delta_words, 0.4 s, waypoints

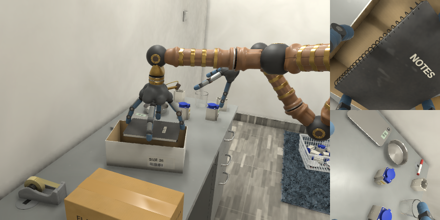R 198 399 1286, -76 57 31, 38 0 93, 195, tips 0 -110 179, 146 0 158, 0 110 179, -146 0 158. L -26 511 1035, -2 100 3, 99 2 -15, 195, tips 0 113 176, 80 0 184, 0 -111 177, -120 1 171. Camera 669, 1 40 92, 100 -3 0

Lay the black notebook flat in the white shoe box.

R right 0 tipaway 0t500500500i500500500m500500500r500500500 L left 8 down 1 away 37 tipaway 1 ccw 1 tipleft 1 close 6t502482505i500500500m496524506r513499505
